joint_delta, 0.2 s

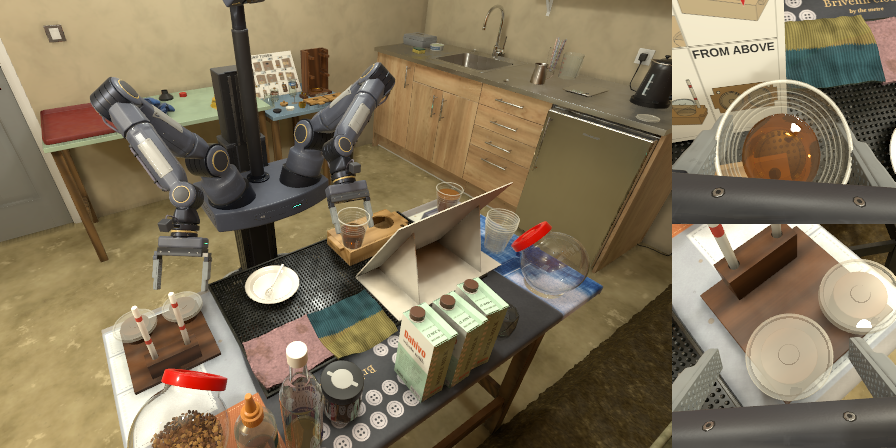R joints 59 23 47 117 78 -39 93, 483 -428 100, 52 -38 -77, -59 -80 0, 110. L joints 9 41 45 103 88 -44 70, 574 34 156, 65 -17 -74, -25 -97 0, 85. Torso joints 459. Base. Camera 1276 -491 782, -68 45 -58, 55 84 0

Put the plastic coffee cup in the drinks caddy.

R500500500500500499500500 L539427497560511494559498 B500500500
